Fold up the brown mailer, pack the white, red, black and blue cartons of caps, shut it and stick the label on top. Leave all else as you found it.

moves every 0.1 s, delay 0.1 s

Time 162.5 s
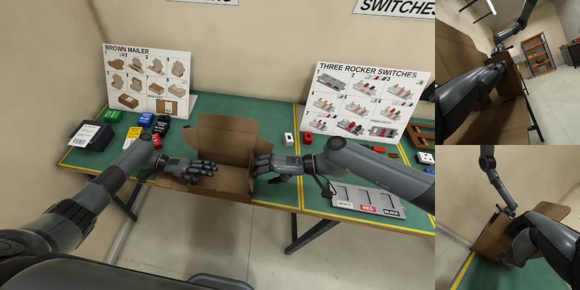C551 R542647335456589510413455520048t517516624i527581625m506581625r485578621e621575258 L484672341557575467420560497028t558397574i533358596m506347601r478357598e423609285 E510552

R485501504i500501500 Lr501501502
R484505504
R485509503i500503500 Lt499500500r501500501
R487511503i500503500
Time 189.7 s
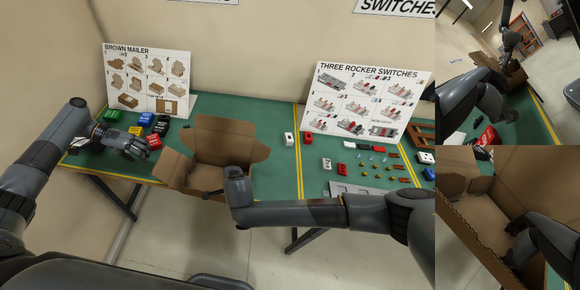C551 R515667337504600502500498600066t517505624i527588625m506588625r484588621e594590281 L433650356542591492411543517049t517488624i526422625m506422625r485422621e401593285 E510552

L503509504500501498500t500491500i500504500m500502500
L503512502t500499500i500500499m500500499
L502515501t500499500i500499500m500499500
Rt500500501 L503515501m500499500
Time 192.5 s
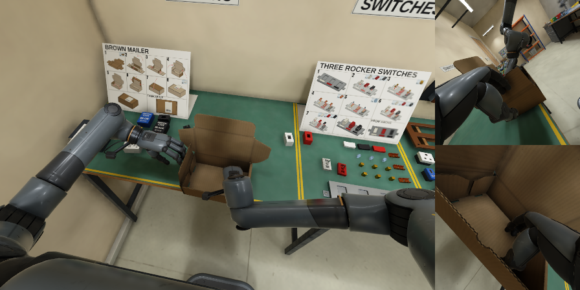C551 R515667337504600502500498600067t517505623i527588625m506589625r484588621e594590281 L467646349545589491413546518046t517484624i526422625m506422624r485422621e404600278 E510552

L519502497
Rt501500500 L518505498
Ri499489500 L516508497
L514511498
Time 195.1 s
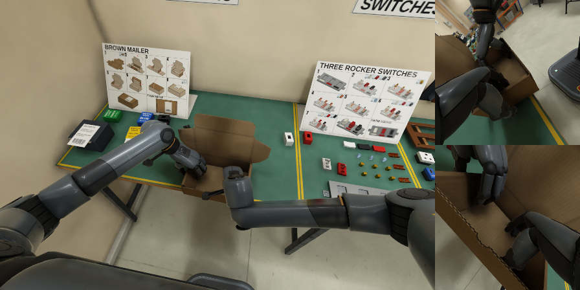C551 R515667337504600502499498600067t517505624i527588625m506588625r484588621e594590281 L479664347497600501402497520037t517476624i526422625m506422625r485426621e408600283 E510552

Rt499500500 L497502501t500498499i500503500m500503499r500501500
Lt501492497i499509500m500506499r500502500
L498502501t502484493i499514498m500509498r500504499
L497502501500500501500t502479492i499515497m500510498r500505499
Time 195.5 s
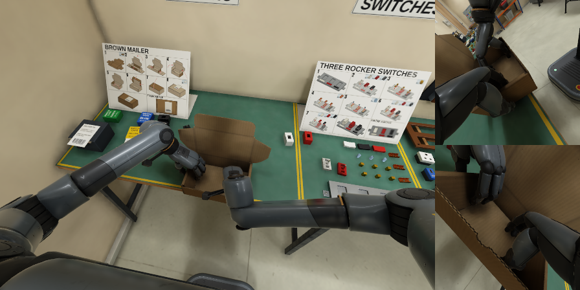C551 R515667337504600502500498600067t517505624i527588625m506588625r484588621e594590281 L478664347497600501402497520025t517465622i526425625m506424625r485424621e407600283 E510552

L496502501t502484493
L496502501t502483493i499515496m500510497
Lr500504500
Rm500502500 Lm500510498
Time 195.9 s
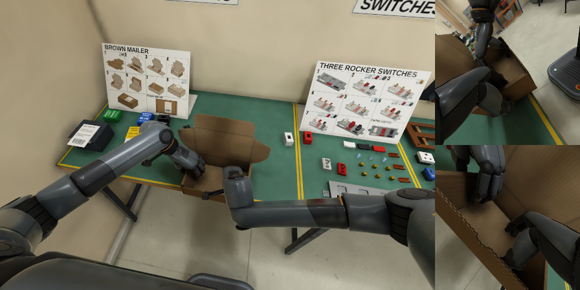C551 R514667336504600502500498600067t517505624i527588625m506588624r484588621e593590281 L477665346497600501402496520019t517462621i526427624m506426624r485426621e407600283 E510552

Li499515497
Rt499500500i499489500 Lr500504499
hold
Lt503484494i499512497m500508498r500504499
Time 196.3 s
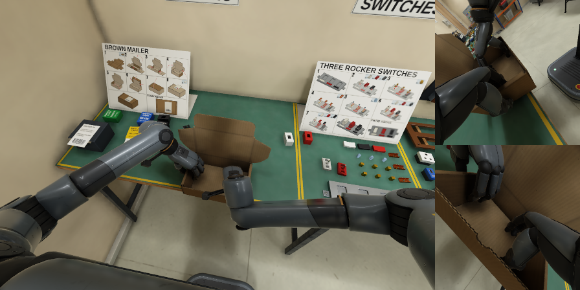C551 R515667336504600502500498600067t517505624i527588625m506589624r484588621e594590281 L477665347496600501402496520013t517459620i526431624m506429624r485428621e407600283 E510552

Li499512497r500503500
Rm500500501 L500501501500500501500i499512497
Lt503485493i499512497m500507498r500502500
Rt499501500 Lt502485494m500506499r500502500
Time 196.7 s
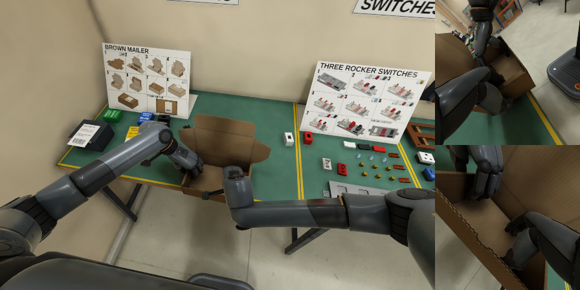C551 R515667337504600502500498600067t517505624i527588625m506589624r484588621e594590281 L477665347495600501402495520006t518456620i525434623m506433623r485431620e407600283 E510552

L503500500m500506499r500502500
R504513495m500499500 Li499510497r500502500
Ri499490500 Lt503484493i499510497r500502500
L503501501499500500500m500506498r500502500
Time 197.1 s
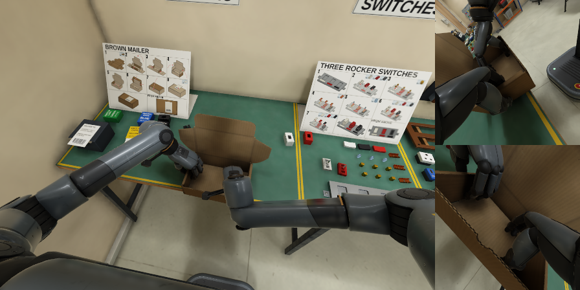C551 R515667337504600502500498600067t517504624i527588625m506589625r484588621e594590281 L477665347495600501402495520005t517456620i525436623m506435624r486433620e407600283 E510552

Lr500503500
Lt503483492i499510497
L501501501r500503499
Lr500503499
Rt499502500
hold
Rm500498500 L501501501
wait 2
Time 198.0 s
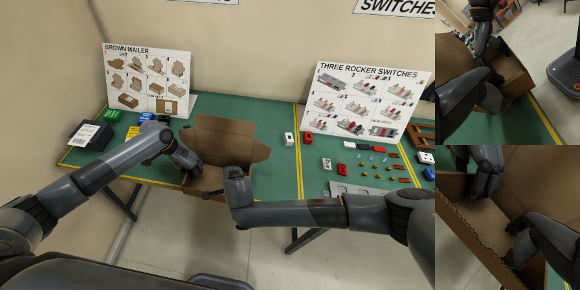C551 R515667337504600501500499600067t517505624i527588624m506589624r484588621e594590281 L477665347495600501402495520005t517457620i525436624m506435624r486434621e408600283 E510552

hold
Lt503485494i499509498m500505499
Ri499490501 Lt501494498i500504499m500502500r500501500
Rm500498501 Lt500501500i500499500m500499500r500499500
hold
Rt500501500 Lt500501500i500498500m500498500r500498500
Lt500501500i500498500m500498500r500497500
Rm500499500 Lt500505500i500495500m500495500r500495500
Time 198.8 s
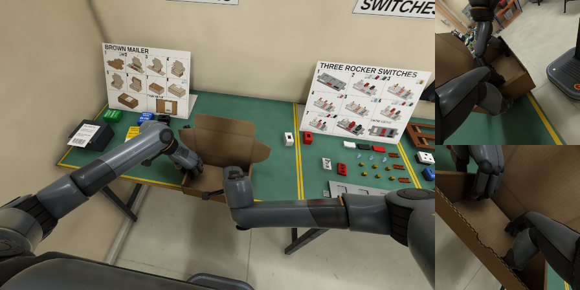C551 R515667337504600502500498600066t516505624i527588625m506588625r484588621e594590281 L477665347495600501402495520009t517459621i525434624m506433624r486433621e407600283 E510552

Ri499490500 Lt500515501i501494500m500495500
Lt500516502m500497500r500498500
Li500499501m500500501
Rt501501500
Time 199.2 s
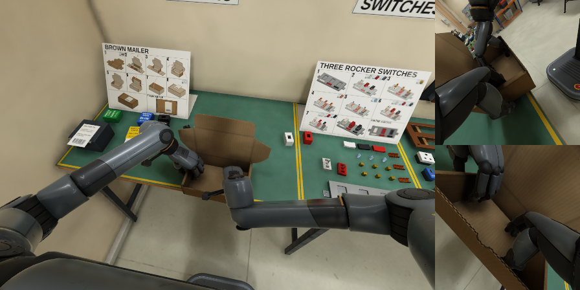C551 R515667336504600502500498600066t516505623i527588625m506588625r484588621e594590281 L477665347495600501402495520026t517471622i526428624m506428624r485428621e407600283 E510552

L501499501
L501498501t500501501
Rt501500501m500500501 L501492501
Rm500500501 L501484501
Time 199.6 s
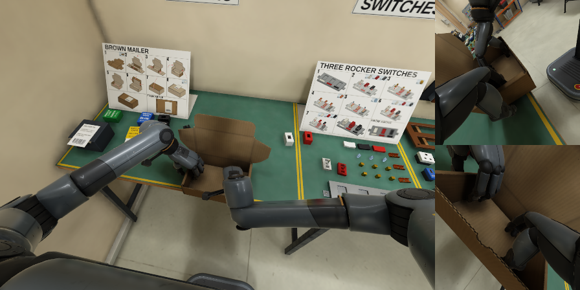C551 R515667336504600502500498600066t516505623i527588625m506588625r484588621e594590281 L477664347495600501402495520031t517477623i526429625m506429625r485428621e407600283 E510552

Rm500501500 L500475501500499500500
Rt501500500 L499469502500498500500
L498471502500494499500
L497476502499489499500
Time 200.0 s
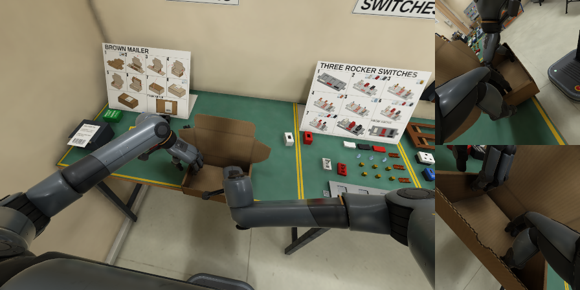C551 R515667337504600501499499600066t517506624i527588625m506588625r484588621e594590281 L477654347495600501402495518031t517477624i526429625m506429625r485428621e404597283 E510552

L495484501499486499500
Ri499490500 L494491502500483499500
L495497501500482500500
Rt501500499 L495501500500482500500
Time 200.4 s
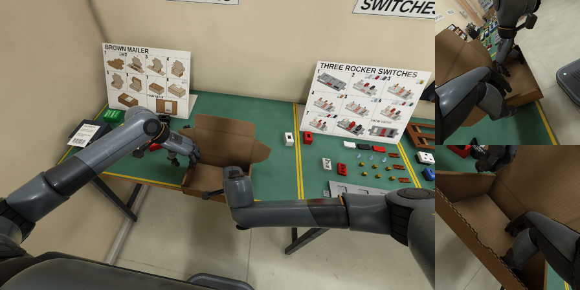C551 R515667337504600501499499600066t517505624i527588625m506588625r484588621e594590281 L475646347497600500400497498031t517477624i526429625m506429625r485428621e400595279 E510552

L496505500500485500500
Rm500501500 L497509500500489500500
Rt501499500 L498512500500493500500
L499514500
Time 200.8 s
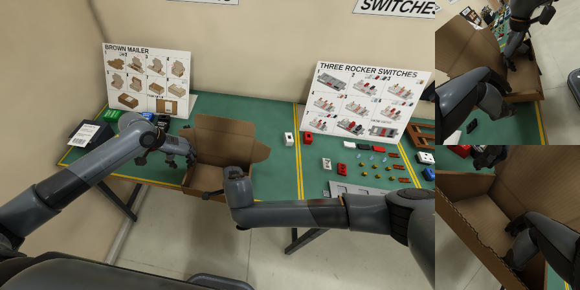C551 R515667337504600502499498600066t517505623i527589625m506588624r484588621e594590281 L473648346497600499403497476031t517477624i526429625m506429625r485428621e398597273 E510552

L500513501500499500500
L500511501
L499511501499500501500
Rt500498500 Li500497501
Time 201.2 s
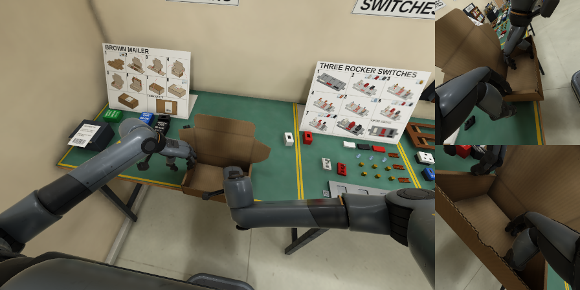C551 R515667337504600502499498600067t517506623i527589625m506589624r484588621e594590281 L473651347498600500404498473030t517477624i526431624m506429625r485428621e398598272 E510552

Rt500498501
Li500496501m500499500
Ri499488501 Li500495501
Ri499488500m500500501 L495502503499501501500
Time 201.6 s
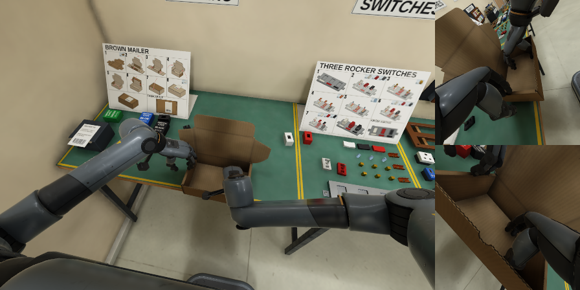C551 R515667337504600501499499600066t517506624i527589625m506589624r484588621e594590281 L474651347499600500404499473030t517477624i526431624m506430625r485428621e398598272 E510552

Rt499497500 L492492505499503500500m500499500
R504513496 L485487509500507497500i500497501
L479488512500511494500i500501500
Rt499499499 L474492514500514492500i500502500
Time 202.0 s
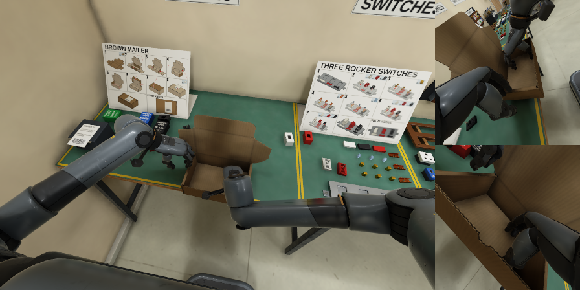C551 R515667336504600501500499600067t517504624i527588625m506587625r484588621e594590281 L469647348502600499402502480033t517477624i526426625m506429625r485428621e396595272 E510552

L472495516501516490500
Rm500502500 L472496517501516490500
Rt500501500i499490501 L472497517500516490500
L477498522500514490500
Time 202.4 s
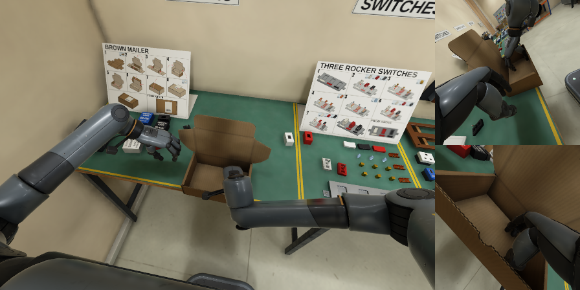C551 R515667337504600502500498600068t516504623i527588624m506588624r484588621e594590281 L458645354514599499401514500032t517477624i526428625m506428625r485428621e396593276 E510552

L485499530500511489500
L496501537499509490500
Rm500499500 L504503541498506491500
L511503539498504491500
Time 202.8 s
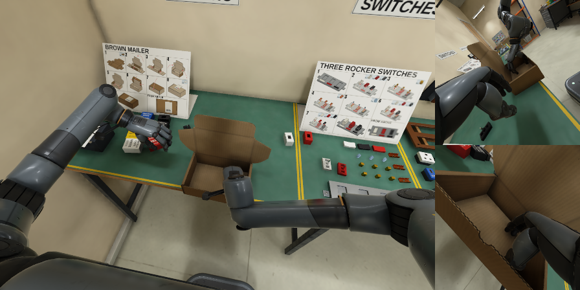C551 R515667337504600502500498600068t516504624i527588625m506590625r484588621e594590281 L452644366530595495406530518032t517477624i526428625m506428625r485428621e406592291 E510552

Rt501501500 L516504530499503492500
L519504523499502494500
Ri499490500 L523504514498501495500
Rt501502500 L531503503498500495500
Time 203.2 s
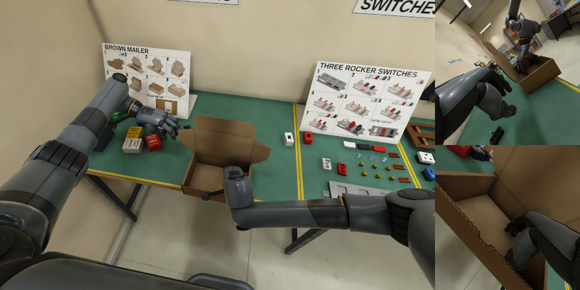C551 R515667336504600502500498600067t517504623i527588625m506589625r484588621e594590281 L459644379541591491412542522032t517477624i526428625m506428625r485428621e424586309 E510552

L528504492499499497500
L515502480
L504501472500496500500
L499501469500492500500
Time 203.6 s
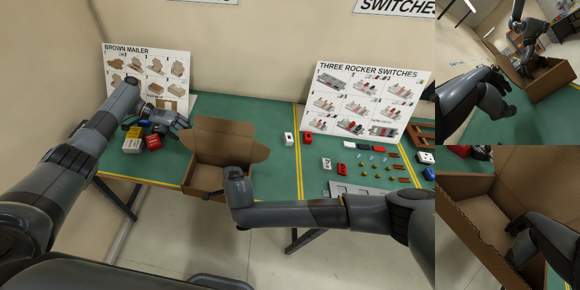C551 R514667336504600502499498600067t517505623i527588625m506588624r484588621e594590280 L470645375546588490414547521032t517477624i526428625m506428625r485428621e424591305 E510552

L500501471500489499500e465517453
L503501475500486499500
Rt500501500 L507501480499483499500i500498500
Ri500495500 L511501485499482500500
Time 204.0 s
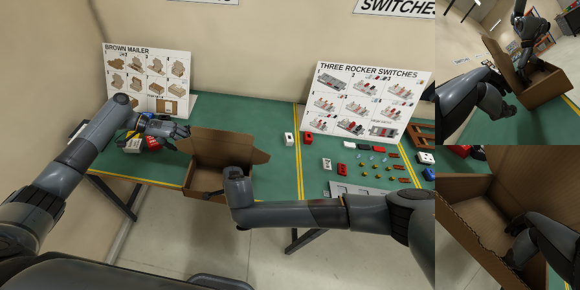C551 R515667336504600502500498600064t517505623i527584625m506588624r484588621e594590281 L470645363547588497412547507031t517477624i525431625m506428625r485428621e409599285 E510552

Ri500498500 L510502489500483500500i500496500
Ri500500501 L504502492500485500500
Ri500502501 L493501492499488502500i501494501
Rt500499500i500504501 L481500489499491504500i501493501
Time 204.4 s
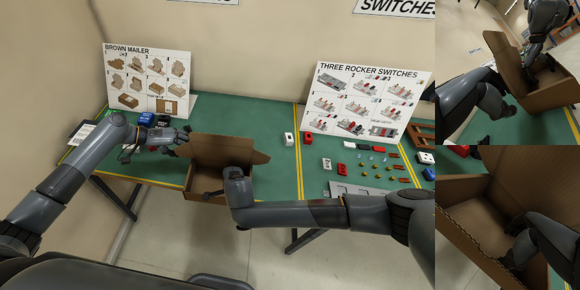C551 R515667336504600501500499600062t517506623i527581624m506588624r484588621e594590281 L472645358546588509413547484030t517477624i525433624m506428625r485428621e403602270 E510552

Ri501506501m500501500 L474500483498491506500
Ri501508501 L475501475497490509500
Ri501509501 L483500476497492508500i500502500
Ri501510501 L492500487498496504500i500503500
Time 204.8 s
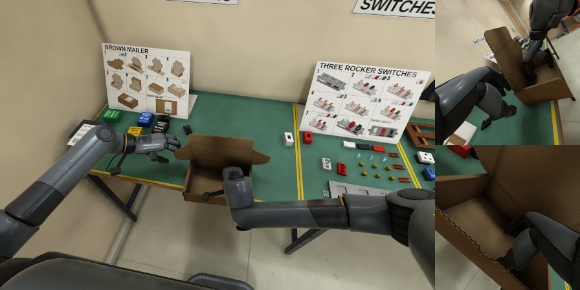C551 R515667336504600501499499600063t517505623i527581624m506589624r484588621e594590281 L463644351536592513413539470034t517477624i526424625m506428625r485428621e395598258 E510552

Ri501511501 L498502499i500503500
Ri501511500 Li500503500
Ri501512500 Lm500501500
Ri501513500
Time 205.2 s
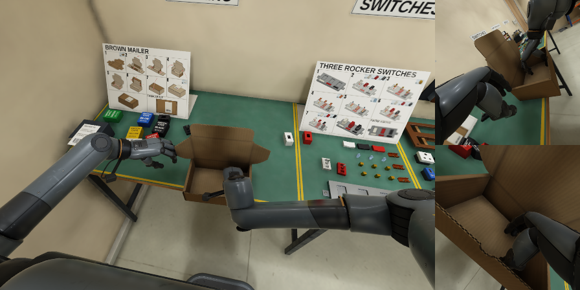C551 R515667336504600501499499600064t517505623i527583625m506589624r484588621e594590281 L460644347533594513413535466032t517477624i526428625m506428625r485428621e392596254 E510552

Ri501514499
Ri501515499
Ri501515499 L499502504
Ri502516499
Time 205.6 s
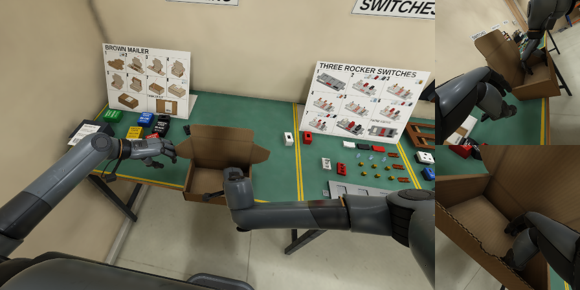C551 R515667336504600501499499600065t517505623i527584625m506589624r484588621e594590281 L460644347533594513413535466031t517477624i526429625m506429625r485428621e392596254 E510552

Ri502517498
Ri502518498
R504512502t500503500i501507500m500498500r500498500 L500503501500499501500m500499500
R504501502495500498500t500509500i499494500m500492500r501493500 L500507485501495502500
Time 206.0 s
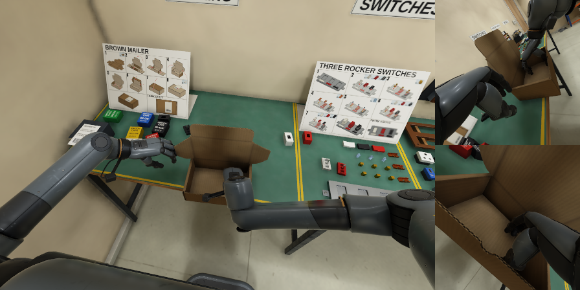C551 R515667335504600501499499600065t517505623i527586625m506589624r484588621e594590281 L460644348533594513413535466031t517477624i526429625m506429625r485428621e392596255 E510552

R505488501494499498500t500513500i499489500m500488500r501488500 L501511466503489502500
R505471499492498498500t500512500m500488500r501488500 L509508461501486504500
R505457493491495499500t500502500i500497500m500496500r501494500e514472509 L519502466498486507500
R508457492492493500500t500506500i500497500m500499500r500495500e518469506 L526499477495486508500
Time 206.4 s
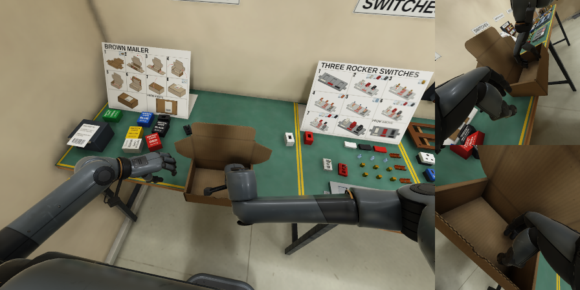C552 R516659333505600493497507600042t517518623i526576625m506576624r485576621e597586280 L462647334525595519418531452032t517477624i526429625m506428625r485428621e391594238 E510552

R512464493494491500500t500499500i500498500m500499500r500498500 L528499489493485508500
R517476495498488501500t500503500i500495500m500495500r500497500 L528498499492484508500e540537495
R521488495503486503500t500503500 L527497503492485508500e540535506
R523496494506486504500t500506499i500497499m500499499 L526496504491485508500
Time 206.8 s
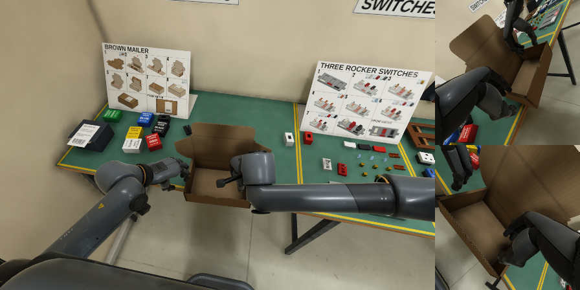C552 R522646330506599489481512598037t517519624i526572625m506573624r485573621e606575280 L474647329511599512428516433032t517477624i526429625m506428625r485428621e403605231 E510552

R524500493508485504500t501516497i499491498m500497499 L526496503491485507500
R525502494508485504500t500501500i500499500m500500501 L526496504491485507500
R525502495508485504500t500504499i500497500m500497500 L526497504491485507500
R525502495508485504500t499493501i500505501m500500501 L527498505491485507500
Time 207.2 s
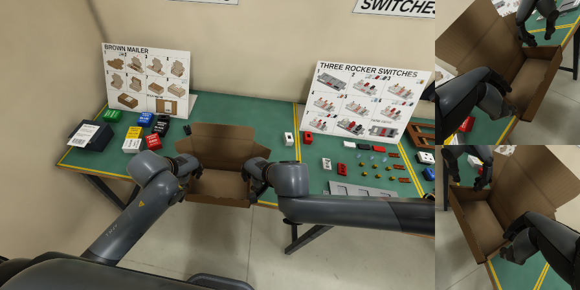C551 R532645328501600502460499592025t517528622i525567624m506572624r485572621e618570268 L484645330498600499444499417032t517477624i526429625m506428625r485428621e418616240 E510552

R525502494508485504500t500495501 L526501505491486507500
R526501494509485504500 L524509506493489506500
R525501495508484504500 L521520508495492504500
R523502497506484504500 L517533511
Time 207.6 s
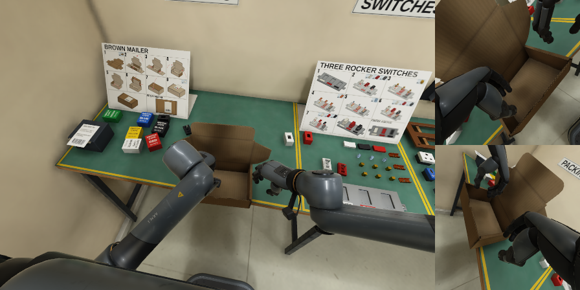C552 R543646326495599514440486579032t517523623i526571625m506571625r485572621e626564254 L495647332490599487462484409032t517477624i526429625m506428625r485428621e433621251 E510552

R521501500505484504500 L513542513
R519501503504483503500 L508540510500500500500
R517501505502483502500 L505533506
R516500507501483501500 L502526501
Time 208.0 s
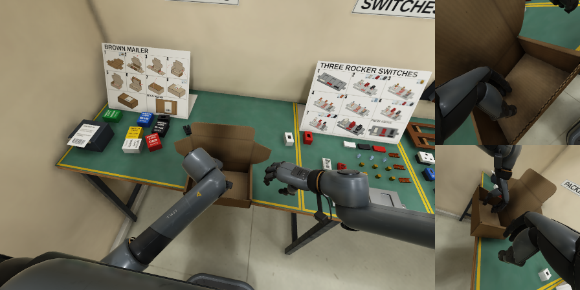C552 R552646326486597519423478560032t517522623i526571625m506571625r485572621e629559248 L500663336489598484464481409032t517477624i526429625m506428625r485428621e438622255 E510552

R516499508501482501500 L499520499
R515499508500482501500e495490518 L497515496
R515500509500482501500 Li500496501
R516501509500482501500 Li500495501
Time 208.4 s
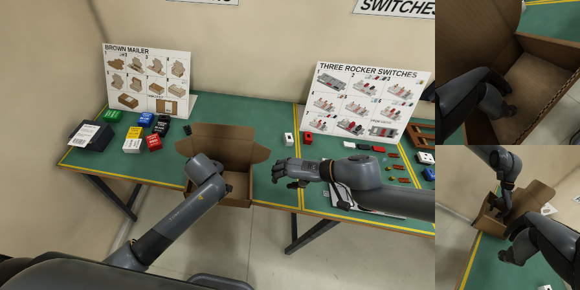C551 R559646330481597516410476537032t517522623i526571625m506571625r485572621e627553255 L501667338491599487464485408030t517477624i525432624m506429624r485428621e438622255 E510552

R515500509500483500500 Li500494502
R510500506500489500500 Lm500500501
L497513495i501493502
Li501492503
